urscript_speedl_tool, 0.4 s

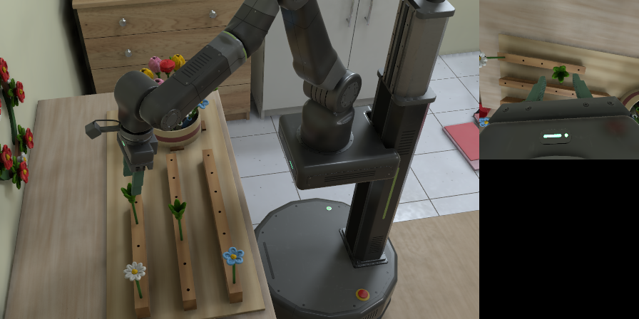R -237 831 799, -19 98 -9, -42 0 91, 53. Base. Camera 1030, 0 69 72, 100 0 0

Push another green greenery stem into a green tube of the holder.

speedl(in_tool([-0.002, 0.004, 0.000, 0.00, 0.00, 0.00]), a=5)
rq_move(131)
set_base([0.000, 0.000, 0.000])
